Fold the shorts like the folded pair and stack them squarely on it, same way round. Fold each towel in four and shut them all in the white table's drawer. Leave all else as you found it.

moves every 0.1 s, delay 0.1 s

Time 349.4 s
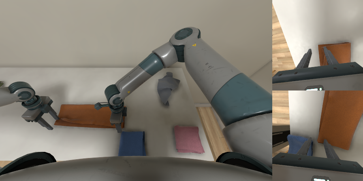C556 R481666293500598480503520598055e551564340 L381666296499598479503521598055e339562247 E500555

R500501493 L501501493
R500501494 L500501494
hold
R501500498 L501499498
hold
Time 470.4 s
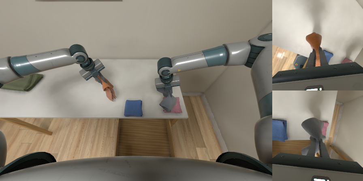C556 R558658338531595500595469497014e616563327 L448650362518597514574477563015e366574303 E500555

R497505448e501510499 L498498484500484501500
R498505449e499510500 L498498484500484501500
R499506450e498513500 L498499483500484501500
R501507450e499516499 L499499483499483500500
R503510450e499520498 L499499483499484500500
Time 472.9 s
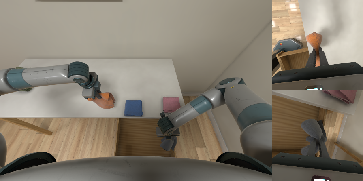C556 R562706288530595500595470500014e612604316 L446650337500598520500480598015e365580300 E500555

hold
hold
hold
hold
hold
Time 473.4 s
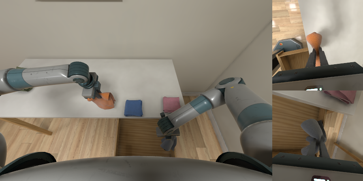C556 R562706288530595500595470500014e612604316 L446650337500598520500480598015e365580300 E500555

hold
R500500499
hold
hold
hold
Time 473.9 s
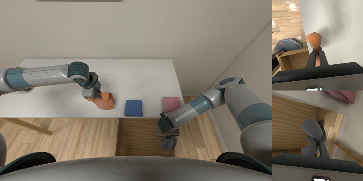C556 R562706288530595500595470500014e612604316 L446650337500598520500480598015e365580300 E500555

hold
hold
hold
hold
hold
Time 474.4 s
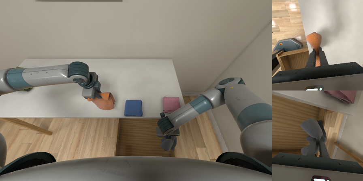C556 R562706288530595500595470500014e612604316 L446650337500598520500480598015e365580300 E500555

hold
hold
hold
hold
hold
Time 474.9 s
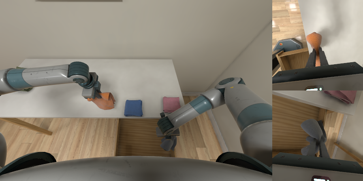C556 R562706288530595500595470500014e612604316 L446650337500598520500480598015e365580300 E500555

hold
hold
hold
hold
hold
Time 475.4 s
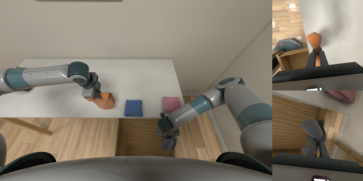C556 R562706288530595500595470500014e612604316 L446650337500598520500480598015e365580300 E500555

hold
hold
hold
hold
hold
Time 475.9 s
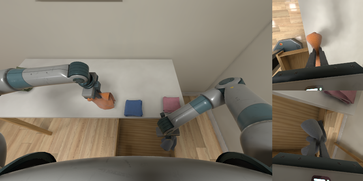C556 R562706288530595500595470500014e612604316 L446650337500598520500480598015e365580300 E500555

hold
hold
hold
hold
hold
